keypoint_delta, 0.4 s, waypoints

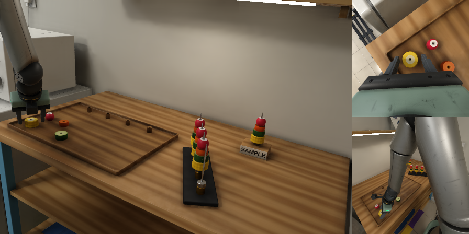R -467 422 966, -24 87 44, 88 0 48, 60. Base. Camera 454, 3 36 93, 100 -8 0

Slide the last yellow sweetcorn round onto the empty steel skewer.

R500508500541500522459500477 B500500500
